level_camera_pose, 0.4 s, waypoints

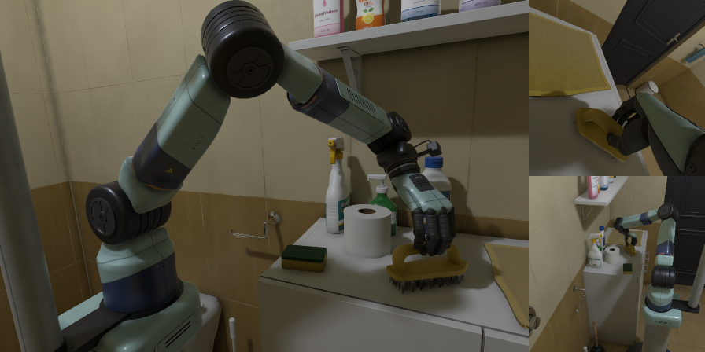R 302 267 563, 0 100 0, 29 0 -96, 21, tips 16 28 124, 21 65 126, 4 63 125, -13 61 122, -28 61 109. Camera 1148, -1 20 98, 100 6 0
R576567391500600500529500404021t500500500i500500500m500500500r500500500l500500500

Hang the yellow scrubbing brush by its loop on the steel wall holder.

R576561391500600500529500404006t500520493i500487496m500493498r501496499l500499500
